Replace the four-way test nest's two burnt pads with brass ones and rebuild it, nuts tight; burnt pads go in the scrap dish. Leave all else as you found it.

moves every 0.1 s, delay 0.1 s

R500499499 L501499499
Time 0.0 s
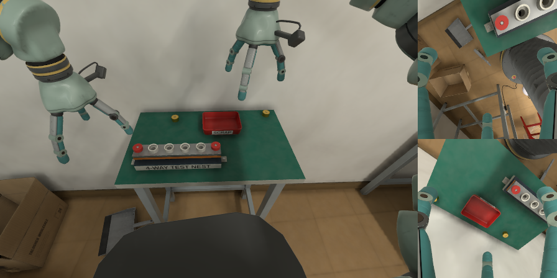C547 R527556358500600500401500486142t500418647i571541647m429541647e583515319 L430576328500600500599500514142t500582647i571459647m429459647e378532283

B504499498
B514497493
B527494487
B536491483
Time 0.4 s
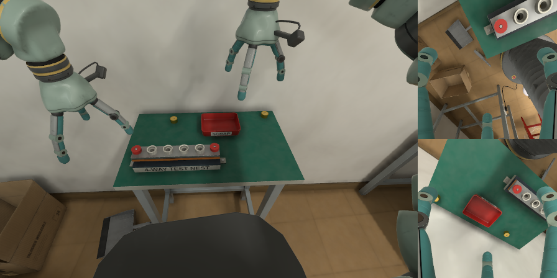C546 R527556359500600500401500487142t500418647i571541647m429541647e583515320 L431576330500600500599500513142t500582647i571459647m429459647e378532285

B539490481
B534492483
L501496495 B523495489
hold
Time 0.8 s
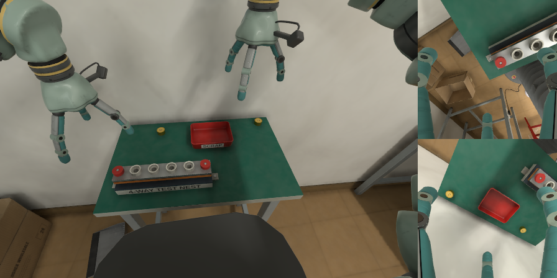C547 R530561362500600499401500487142t500418647i571541647m429541647e585518320 L433580333500600499599500513142t500582647i571459647m429459647e380535286

R499494490
hold
hold
hold
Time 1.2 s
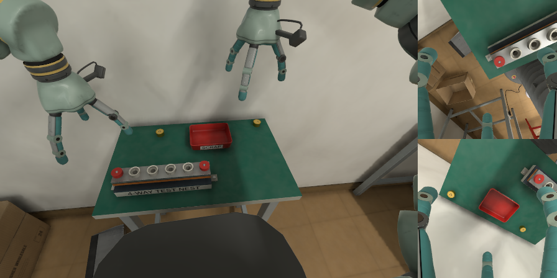C546 R529559358500600501401500487142t500418647i571541647m429541647e585518320 L432579329500600500599500514142t500582647i571459647m429459647e379535286

hold
hold
hold
hold
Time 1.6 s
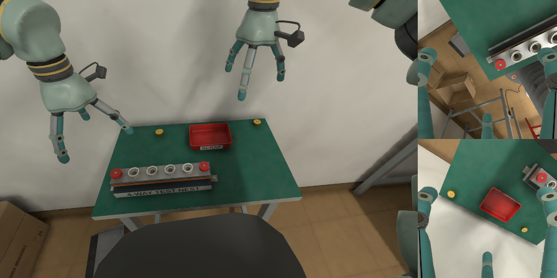C547 R528560359500600499401500487142t500418647i571541647m429541647e584518319 L432580330500600499599500513142t500582647i571459647m429459647e380535285

hold
hold
hold
R499501497t500506500i495497500m505497500 L501500499500504500500t500494500i495503500m505503500
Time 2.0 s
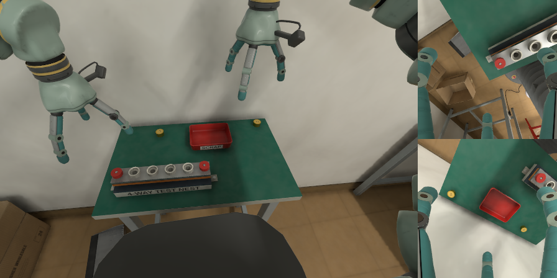C546 R529560359500600500401500487142t500418647i571541647m429541647e584518320 L432580330500600500599500514142t500582647i571459647m429459647e380535285

R497502494500501500500t500512500i490494500m510494500 L501500497500508500500t500488500i489506500m511506500
R494505490t500511500i490494500m510494500 L502501495500515500500t500488500i490506500m510506500
R491507488500502500500t500509499i491495499m509495499 L503501495500520500500t500491500i491505500m509505500
R489510486t500506500i491495500m509495500 L503502495500523500500t500494500i491506500m509506500
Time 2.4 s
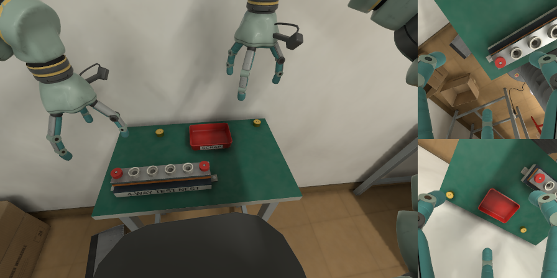C546 R527561357500600500401500488121t500431647i559534647m441534647e584519320 L432580329500600500600500501122t500569647i560466647m440466647e379535285

R487512484500502500500t500505500i490495500m510495500 L504503495500525500500t500495500i490506500m510506500
R485514482500502500500t500506500i490494500m510494500 L504503495500526500500t500495500i490505500m510505500
R483515480500503500500t500507500i490494500m510494500 L503503494500526500500t500493500i490505500m510505500
R482516479500503500500t500508500i490494500m510494500 L503503494500526500500t500493500i490506500m510506500
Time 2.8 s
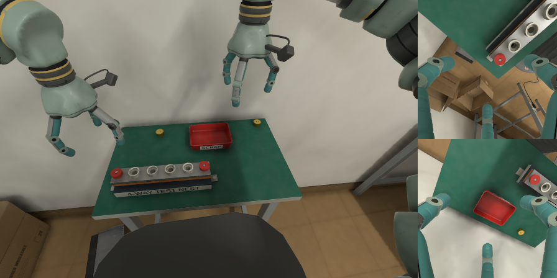C546 R523565353500600500401500489101t500437647i549529647m451529647e584521321 L433581328500600500598500478102t500563647i549471647m451471647e379534285

R481517478500503501500t500508500i490494500m510494500 L503503494500526500500t500492500i490506500m510506500
R481517478500503501500t500508500i490494500m510494500 L504503495500526500500t500492500i490506500m510506500
R482517478500503501500t500508500i490494500m510494500 L504503495500526500500t500491500i490506500m510506500
R482517478500503500500t500509500i489494500m511494500 L504503495500526500500t500491500i489506500m511506500
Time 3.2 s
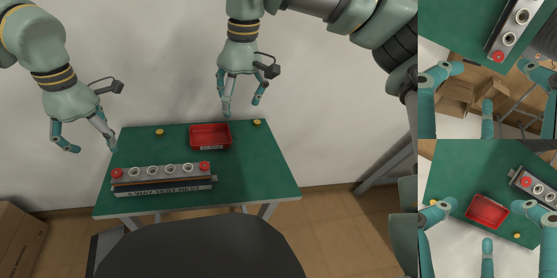C546 R517571346500600500400500493074t500448647i536521647m464521647e582526324 L434583327500600499586500449074t500552647i536479647m464479647e379533284

R482517478500503500500t500511500i489494500m511494500 L504503495501526500500t500490500i489506500m511506500
R481517478500503500500t500512500i490494500m510494500 L503503494500526500500t500488500i490506500m510506500
R481517478500503500500t500512500i495497500m505497500 L503503494500526500500t500488500i495503500m505503500
R482517478500503500500t500512500i496498500m504498500 L503503494500527500500t500487500i496503500m504503500
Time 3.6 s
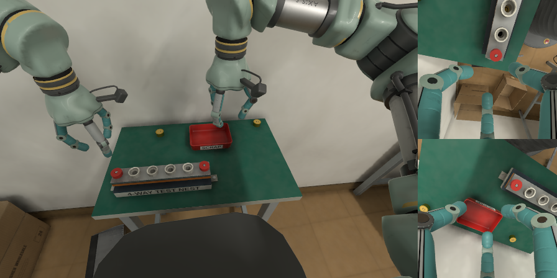C546 R511577340500600500400500496047t500462647i525514647m475514647e578530327 L435584325500600500569500428048t500538647i525485647m475485647e379533284

R482517478500503500500t500506500 L504503495500527500500t500496499i497502499m503502499
R482517478500503500500t500511496i483490493m517490493 L504503495500526500500t500488496i483510493m517510493
R482517478500503501500t500504500i499499500m501499500 L504503495500526500500t500496500i499500500m501500500
R482517478500503501500t500510497i490494495m510494495 L504503494500526500500t500491498i490505496m510505496
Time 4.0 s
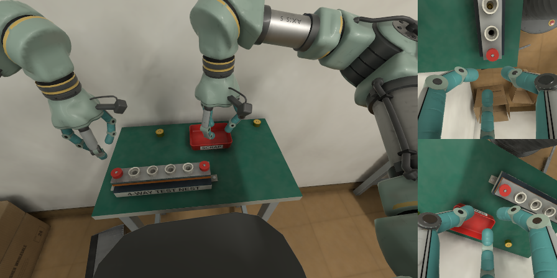C546 R505582334500600500400500499025t500474645i515509644m485509644e574535329 L436585324500600500546500411025t500526645i515491644m485491644e379533284

R483517479500503501500t500500502i508504503m492504503 L503504494500526500500t500481493i482510489m518510489
R485519482500503500500 L503504494500526500500t500501501i506497502m494497502
R488520486 L504504495500526500500
R492520490 L504505495500526500500
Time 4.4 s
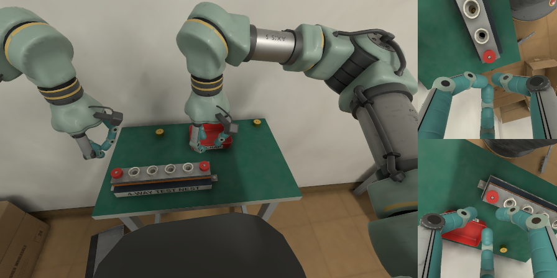C546 R500587329500600500400500502033t500474646i521512646m479512646e570538330 L437587323500600500523500403014t500519644i511494642m489494642e379532283

R496518493i501501500m499501500 L504508495500524500500
R498515495 L503515496500519500500
R500511497 L502522496500513500500
L502519498
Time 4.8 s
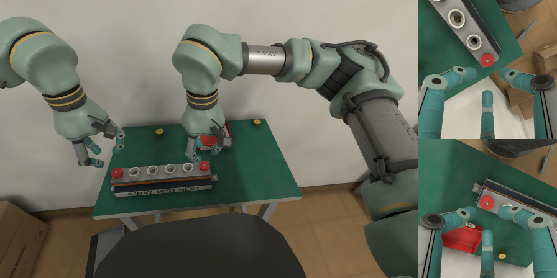C546 R499593327500600500400500503036t500474647i523513647m477513647e568543332 L438590322500600500499500400036t500527647i522487647m478487647e379533283

R501503499
L501504499
hold
hold
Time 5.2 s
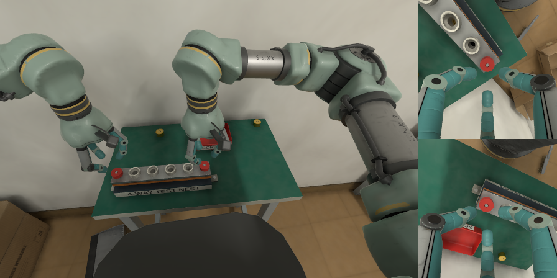C546 R499594327500600500400500503036t500474647i523513647m477513647e568544332 L438594321500600500495500400036t500527647i523487647m477487647e379536284

hold
hold
hold
R501498499 L502497498
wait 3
R501498499
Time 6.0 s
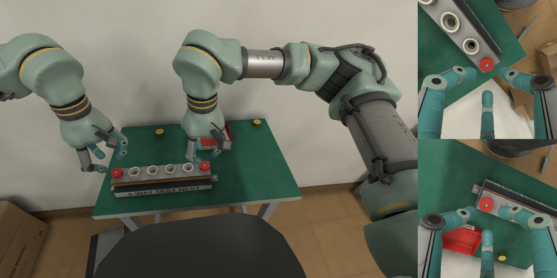C546 R499594327500600500400500503036t500474647i523513647m477513647e568544332 L438594321500600500495500400036t500527647i523487647m477487647e379535284

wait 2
R501506499 L501506500
R502514500 L501514500
R502524500 L501524500
R502529501 L501529499
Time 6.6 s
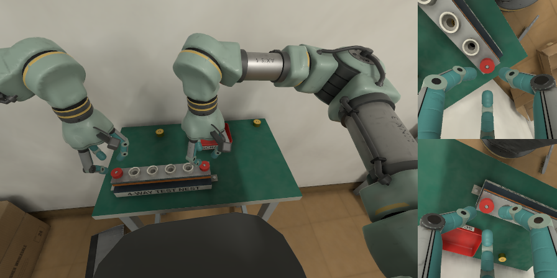C546 R499596327500600500400500503036t500474647i523513647m477513647e568545332 L438596322500600500495500400036t500527647i523487647m477487647e378536284

R501528500 L501529499
R501524500 L501524499
R501515499 L501515499
hold
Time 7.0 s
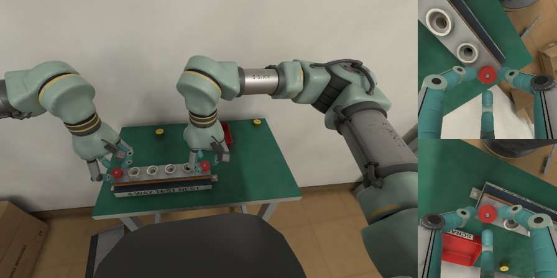C546 R499605327500600500400500503036t500474647i523513647m477513647e568551332 L438605322500600500495500400036t500527647i523487647m477487647e378541285

hold
hold
hold
R500503499t500505500i496498500m504498500 L501503499t500496500i496502500m504502500
R500507500 L501506499t500495500
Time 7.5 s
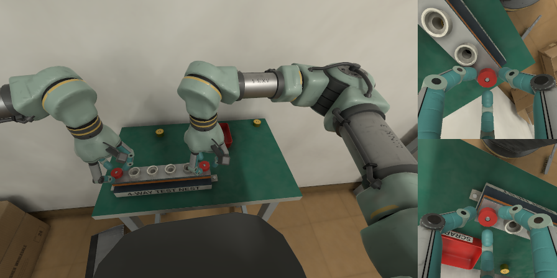C546 R499606327500600500400500503036t500474647i523513647m477513647e569553332 L438607321500600500495500400036t500527647i523487647m477487647e378543285

R500507500t500506500i496498500m504498500 L501506499t500495500i495503500m505503500
Rt500505500i496497500m504497500 Lt500495500i495503500m505503500
R500501499t500501500i496497500m504497500 L500501499t500495500i495503500m505503500
R500500499500497500500i499500500m504497500 L500500499500496500500t500499499i498501499m502501499
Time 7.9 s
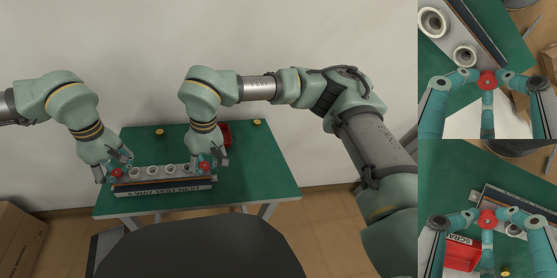C546 R499608327500600500400500503026t500479647i519511647m482510647e569554332 L438608321500600500495500400026t500521647i518490647m482490647e378544286

R500500499500478500500t500506498i495497498m505497498 L500500499500478500500t500494497i491505495m510505495
R501500499500457500500t500513494i488493493m512494493 L501500500500456500500t500488494i484509490m517510490e499515502
R501500499500438500500t500518492i481489489m519490489 L501500499500438500500t500486494i482510490m517511490
R500500499500429500500t500518491i480488488m520490488 L501499499500429500500t500489496i485507493m513508493
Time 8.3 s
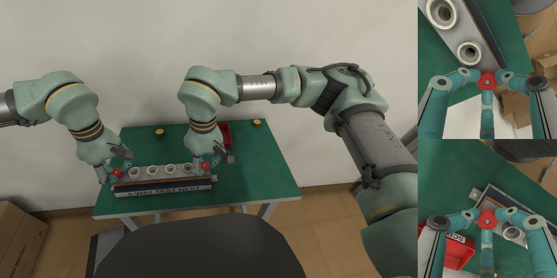C546 R499609327500600500402500479023t500480647i517510646m483509646e568553332 L438609322500600500520500402023t500520646i517491646m483490646e378545286

R500499499500426500500t500512495i487492494m514493493 L501499499500426500500t500489495i485507492m514508492
R500499499500425500500t500514494i485491492m516491491 L501499499500425500500i486507493m514508493
R500499499500425500500t500515493i483491491m518490490 L501499500500425500500
R500499499500424500500t500514494i485492492m516491492 L501499500501425500500i485508492
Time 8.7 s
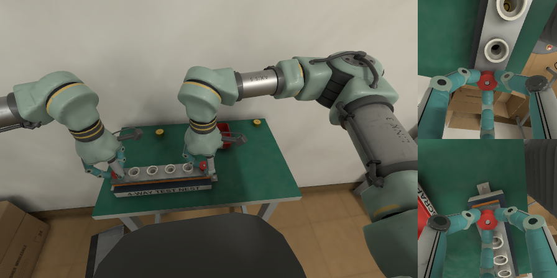C546 R499609327500600500444500417023t500481647i517509646m483509646e568547332 L438609321500600500582500443023t500520646i517490646m483490646e377550286

R500499499500424500500t500516493i483491491m518490490 L501499500500424500500t500490496i486508493
R500499499500424500500t500517492i481489489m519489489 L501499499500424500500
R500499499500424500500 L500499500500424500500t500488495i484509492m516509492
R500499499500424500500 L500499499500424500500t500486494i482510490m518510490
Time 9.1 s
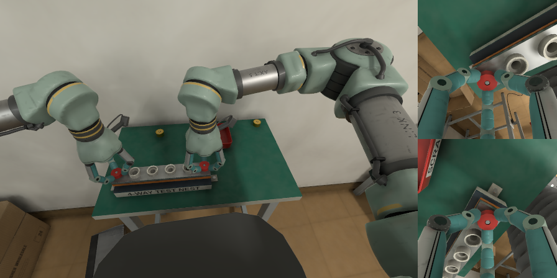C546 R499609327500600500530500405022t500481646i517509646m483510646e568540331 L438609322500600500596500529023t500520646i517491646m483490646e377556286

R501499498500424500500 L500499499500424501500t500485493i480511489m520511489
R501499499500425500500t500515493i483491491m517490490 L500499499500424501500e505521504
R501499499500425500500t500513494i485492492m516491491 L500499499500424500500t500487494i482509490m518510490
R501499499500425500500t500512495i487493494m514492493 L500499499500424500500t500485493i480510489m519511489
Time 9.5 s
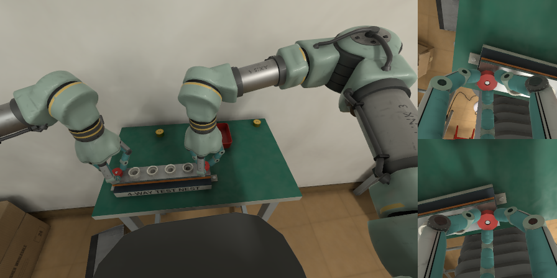C546 R499609327500600500589500455023t500481646i517510646m483510646e567535330 L438609321500600500546500589023t500520646i517491646m483491646e378562287

R501499499500424500500t500514494i485492492m516491491 L500499499500425500500
R501499499500424500500t500512495i487492494m514492493 L501499499500425500500m520510489
R501499499500424500500t500514494i485491492m516491491 L501499499500425500500i481511489e505511503
R501499499500424500500t500512495i487492494m514492493 L501499499500424500500e503506502
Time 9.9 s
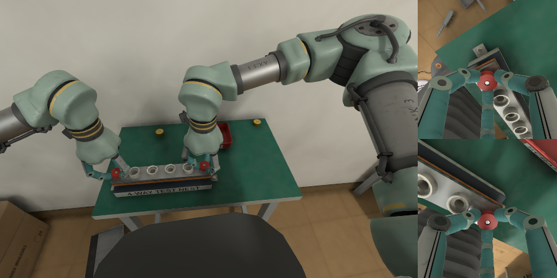C546 R499608327500600500595500532023t500481647i517510646m483510646e567531329 L438608322501600500470500595023t500519646i517490646m483491646e379567287

R501499499500424500500t500514494i485492492m516491491 L500499499500424500500t500488494i483509491m517509491e500500500
R501499499500424500500t500512495i487493494m514492493 L500499499500424500500t500490496i486507493m514507493e501498501
R501499499500425500500t500513494i486492493m515491492 L500499499500424500500
R501499499501425500500t500512495i487492494m514492493 L501499499500424500500t500489495i485508492m515508492e501501501
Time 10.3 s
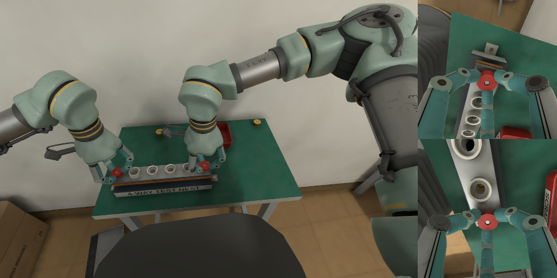C546 R499608327500600500544500590023t500481647i517510646m483510646e566528329 L438608322500600500411500545023t500519646i517490646m483490646e379567287

R501499500501425500500t500513494i486492493m515491492 L501499499500424500500t500488494i483510491m517509491e501501501
R501499500500424500500t500512495i487492494m514492493 L501499499500424500500t500486493i481511489m519511489e502498502
R501499500500424500500 L501499499500424500500t500488494i483509491m517509491
R501499500500428500500t500514494i485491492m516491491 L501499499500428500500t500490496i485507493m514508493
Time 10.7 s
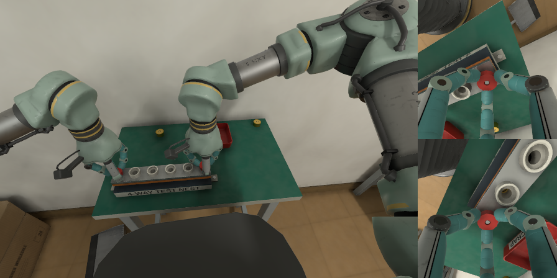C546 R499608327500600500476500597023t500481647i517510646m483509646e565526328 L438608322500600500403500477023t500519646i517491646m483490646e380567288

R501499500500446500500t500515493i483490491m518490490 L501499499500447500500
Rt500517492i481489489m520489488 L501499499500468500500i484508492
R500499500500486500500 Lt500488494i483509491m517509491
Lt500490496i486508493m514507493
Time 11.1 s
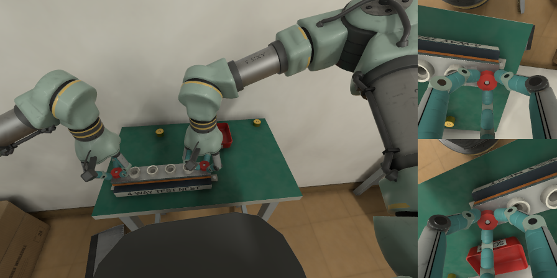C546 R499608327500600500429500570022t500481647i517509646m483510646e565524327 L438608322500600500429500430023t500520646i517490646m483490646e380570288

hold
hold
R500498499t500513494i485492492m515491492 L501498499t500492497i489506495m510506495
R500496499t500504498i495497498m505497498 L501496499t500497499i496502499m504502499
R501495499t500499500i501500500m499500500 L501495499t500501500i501500500m499500500
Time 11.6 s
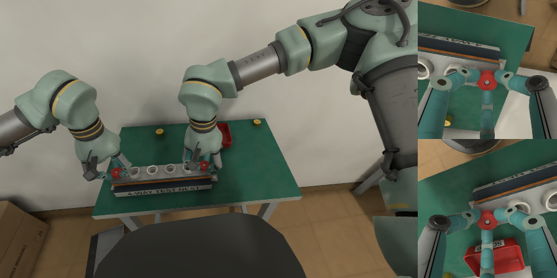C546 R499608327500600500427501569023t500481647i517509646m483509646e564524327 L438608322500600500431500428023t500520646i517491646m483490646e380570288

R501494499t500498500i502501500m498501500 L501494499t500502500i502499500m498499500
R501494499t500497500i503502500m498502500 Lt500503499i502498499m497498499
R501495499501504500500t500497500i503502500m497502500 L501495499500504500500t500504499i503498499m497498499
R501497499500523500500t500495500i503503500m497503500 L501496499500523500500t500503500i503498500m497498500
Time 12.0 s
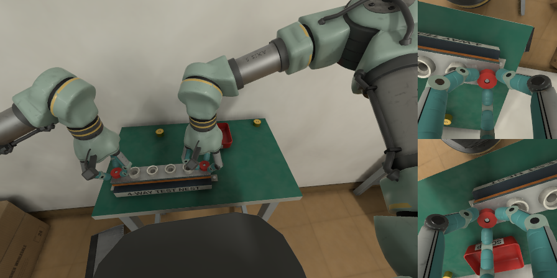C546 R499607327500600500427500569029t500477647i520510646m481511646e565523327 L438607321500600500431500428029t500523646i520489646m481489646e380569288

R501498499500545500500t500497500m497502500 L501497500500545500500
R501499499500564500500 L500498500500564500500t500501501m498499501
R501499499500573500500i501501500 L501498499500573500500i501499500
R501499499500577500500 L501498499500577500500t500501500
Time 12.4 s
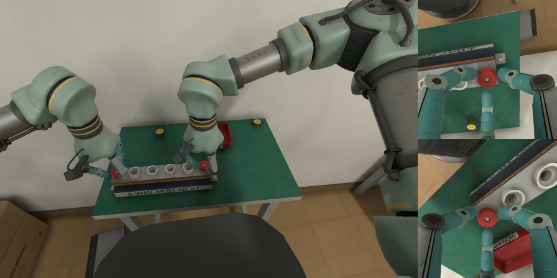C546 R499607327500600500473500596036t500474647i522513646m477513647e565524327 L438607322500600500403500474035t500526647i522487646m478487647e379564288

R501499499500578501500 L501498499500578500500
R501499499500579500500 L501499499500579500500
R501499499500579500500 L501499499500579500500
R501499499500579500500 L501499499500579500500
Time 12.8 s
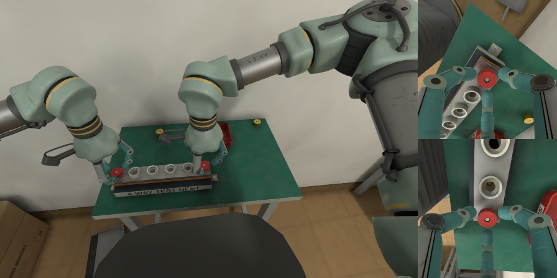C546 R499607327500600500552500585036t500474647i523513646m477513647e566527328 L438607322500600500416500554036t500526646i523487646m477487647e378558287

R501499499501579500500 L501498499500579500500
R501499499501579500500 L500498499500579500500
R501498499500579500500 L501498499500578500500
R501499499500579500500 L501499499500578500500
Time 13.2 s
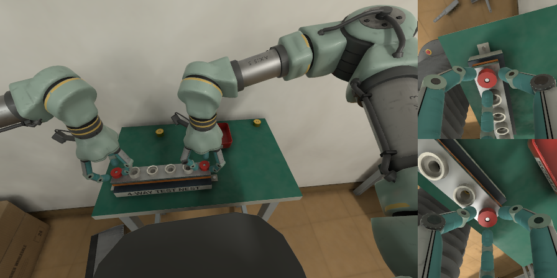C546 R499607327500600500598500519036t500474647i523513646m477513647e567530329 L438606321500600500483500598036t500526646i523487646m477487647e378552286

R500499499500579500500 L501499499500578500500
R500499499500579500500 L501499499500579500500
R501499499500579500500 L501498499500579500500
R501499499500579500500 L501498499500579500500
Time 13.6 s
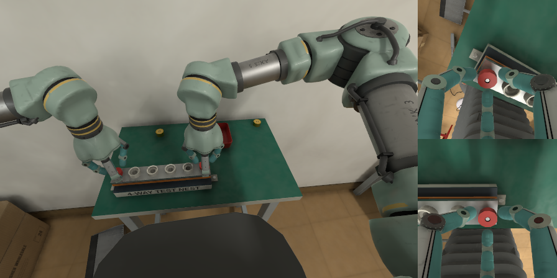C546 R499607327500600500580500440036t500474647i523513646m477513647e568534330 L438607321500600500561500580036t500526646i523487646m477487647e378547286

R501499499500579500500 L501498499500579500500
R501499499500579500500 L501499499500579500500
R501499499501579500500 L501499499500579500500
R501499499500579500500 L501499499500579500500
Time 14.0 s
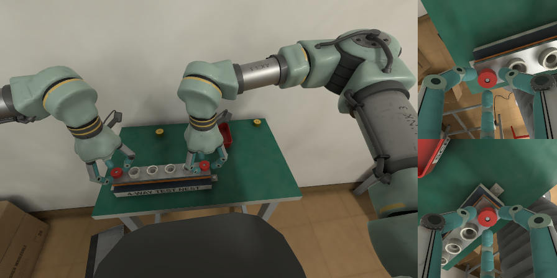C546 R499607327500600500510500401036t500474647i523513646m477513647e568539331 L438607322500600500600500509036t500526646i523487646m477487647e378543286

R501499499500579500500 L500499499500579500500
R501499499500579500500 L500498499500579500500
R501499500500579500500 L500498499500579500500
R501499499500579500500 L501498499500579500500
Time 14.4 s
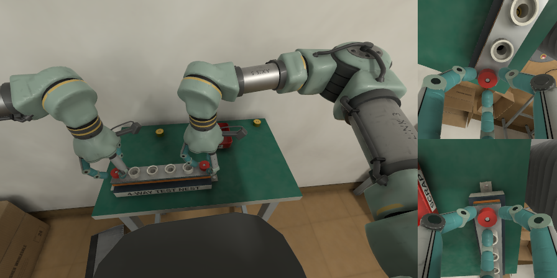C546 R499607327500600500442500419036t500474647i523513646m477513647e569543331 L438606322500600500580500441036t500526646i523487646m477487647e378540285

R500499499500578500500 L501499499500579500500
R500499499500578500500 L501499499500579500500
R500499499500575500500 L501499499500575500500
R501499499500556500500 L501498500500556500500
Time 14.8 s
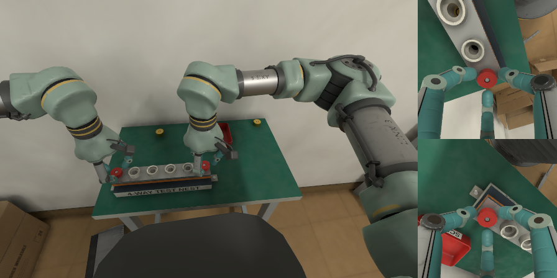C546 R499607327500600500401500488036t500474647i523513646m477513647e569549332 L438607321500600500511500401036t500526646i523487646m477487647e379536285

R501499499500534500500
hold
L501499499
hold
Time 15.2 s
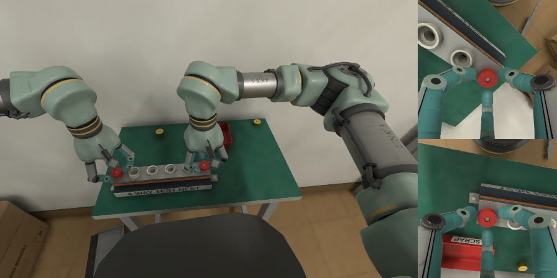C546 R499607327500600500404500527036t500474647i523513646m477513647e568552332 L438606322500600500473500404036t500526646i523487646m477487647e380534285

hold
R501502499t500505499i497498500m503498500 L501502499t500496500i497502500m504502500
R501504499t500506499i496498500m504498500 L501504499i496502500m505503500
R501505499t500506500i496498500m504498500 L501504499t500496500
Rt500505500i496498500m504498500 L500503499t500496500i496502500m505503499
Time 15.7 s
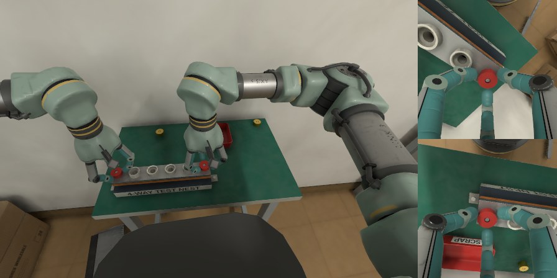C546 R499607327500600500404500527031t500477646i521512647m479512647e568553332 L438607322500600500472500404031t500524646i521488646m480488647e380534285

Rt500499500i496498500m504497500 Lt500496500i496502500m505503499
R501500499500496500500i496497500m502499500 L501500499500497500500t500501500i496502500m501500500
R500500499500477500500t500507498i493496497m507496497 L501500499500477500500t500497499i496503498m504503498
R501500499500454500500t500514495i486492492m514492492 L501500499500455500500t500491496i489507494m512508494
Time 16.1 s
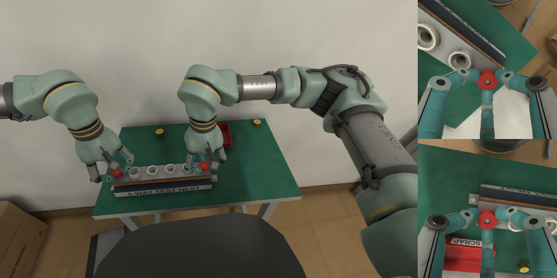C546 R499608327500600500404500526026t500478647i518511647m482511647e568554332 L438608322500600500473500404026t500521647i518489647m483490647e380535285

R501499499500436500500t500518492i480488488m520488488 L501499499500436500500t500484493i482510489m519512489
R501499499500426500500i482488488m520489488 L501499498500426500500t500484492i481510489m520513488
R501498499500423500500 L501499498500423500500t500485493
R501498499500422501500i483487489m519489489 L501498499500421500500t500488494i485508492m516511491
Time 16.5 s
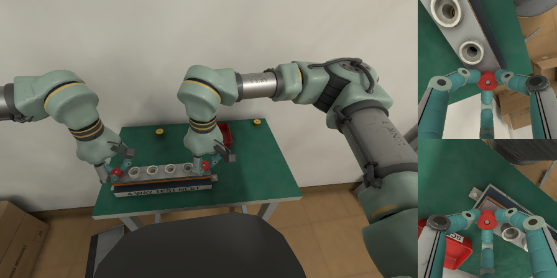C546 R499608327500600500404500473022t500481646i516511646m483510646e569549332 L438608322500600500526500403022t500520646i516490646m484490646e379537285

R501498499500421501500 L501498499500421500500t500489495i487508493m514511492
R501498499500421501500 L501498499500421500500t500488495i485509492m515512491
R500498499500421500500 L501498499501421500500t500486493i483510490m517513489
R500498499500421500500 L501498499501421500500t500485493i482510490m518514488
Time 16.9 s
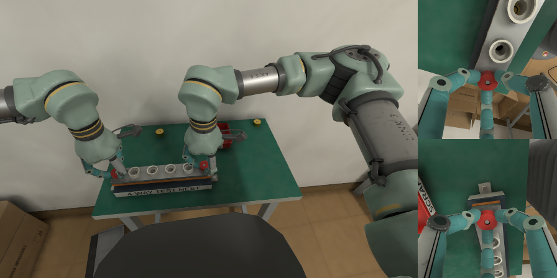C546 R499608327500600500454500411022t500481646i516511646m483510646e569543331 L438608321500600500589500453023t500520646i516490646m484490646e378541285

R500498499500421500500 L501499499501421500500
R500498499500421501500 L501499499500421500500
R500498499500421501500 L501498500500421500500t500488495i485509492m515512491
R501498499500421500500 L501498500500421500500t500486494i483510491m517513490
